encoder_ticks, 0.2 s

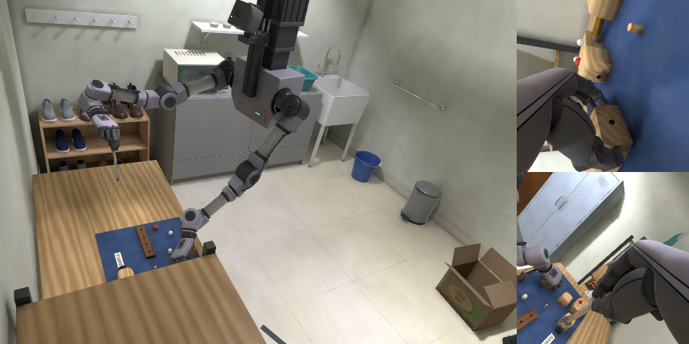R joints 67 6 40 70 -103 -86, 673 -131 411, 10 47 -88, -15 88 46, 0, tips 15 40 124, 21 54 125, 5 55 126, -12 43 56, -28 40 51. L joints 26 -5 31 -77 -42 51, 597 309 41, -2 63 -77, -99 -13 -7, 65, tips 15 -11 125, 24 -90 126, 5 -91 125, -14 -86 122, -31 -63 109. Torso joints 626. Base. Camera 1201 1080 1200, -64 -54 -54, -72 67 18
2816,2118,2507,2841,880,1073,0,15,40,124,21,54,125,5,55,126,-12,43,56,-28,40,51,2349,1990,2400,1167,1575,2630,65,15,-11,125,24,-90,126,5,-91,125,-14,-86,122,-31,-63,109,626,0,0,2048

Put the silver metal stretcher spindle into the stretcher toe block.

2816,2118,2507,2842,881,1072,0,15,59,117,20,46,122,5,41,118,-12,43,56,-28,40,51,2349,1990,2399,1167,1575,2630,75,15,-3,125,25,-98,126,5,-97,125,-15,-92,122,-33,-71,109,626,0,0,2048
